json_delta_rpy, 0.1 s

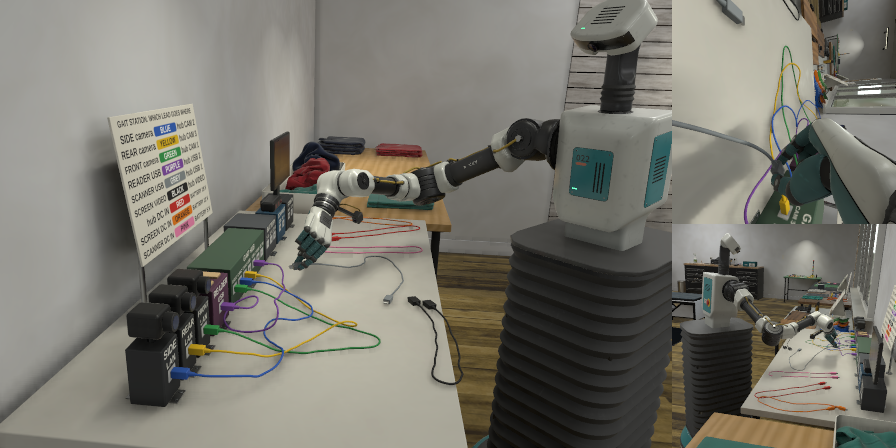R 534 -459 871, 56 -27 -78, 38 92 -4, 3, tips 15 34 124, 17 59 125, 7 45 63, -10 41 57, -22 42 51. Base. Camera 1225 519 1325, -61 -74 -28, -78 63 2

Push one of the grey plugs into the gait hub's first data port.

{"arm": {"position": {"x": 11.5, "y": -14.1, "z": -4.7}, "rotation": {"roll": -0.1, "pitch": -1.1, "yaw": -5.4}, "grip": 0.00}}
